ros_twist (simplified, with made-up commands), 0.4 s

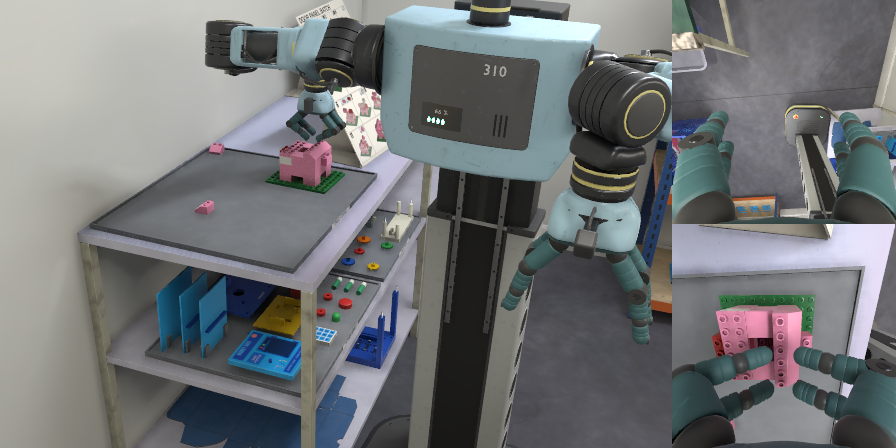R -278 -466 109, -2 0 -100, -4 100 0, 17, tips 19 -17 107, 19 16 106, -19 16 105, -19 -17 106. L 505 237 311, 0 0 -100, 0 -100 0, 112, tips 19 66 131, 19 -66 131, -19 -66 131, -19 66 131. Base. Camera 1195 275 728, -81 -38 -45, -43 90 2

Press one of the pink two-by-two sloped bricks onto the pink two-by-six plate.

right_twist: {linear: {x: 0.000, y: 0.000, z: 0.000}, angular: {x: 0.00, y: 0.00, z: 0.00}}
right_gripper: {position: 0.021}
right_thumb: {thumb_x: 0.000, thumb_y: 0.000, thumb_z: 0.003}
right_index: {index_x: 0.000, index_y: 0.001, index_z: 0.002}
right_middle: {middle_x: 0.000, middle_y: 0.003, middle_z: 0.005}
right_ring: {ring_x: 0.000, ring_y: -0.003, ring_z: 0.002}
left_twist: {linear: {x: -0.001, y: -0.001, z: 0.000}, angular: {x: 0.00, y: 0.00, z: 0.00}}
left_gripper: {position: 0.112}
left_thumb: {thumb_x: 0.000, thumb_y: 0.000, thumb_z: 0.000}
left_index: {index_x: 0.000, index_y: 0.000, index_z: 0.000}
left_middle: {middle_x: 0.000, middle_y: 0.000, middle_z: 0.000}
left_ring: {ring_x: 0.000, ring_y: 0.000, ring_z: 0.000}
cmd_vel: {linear: {x: 0.000, y: 0.000}, angular: {z: 0.000}}
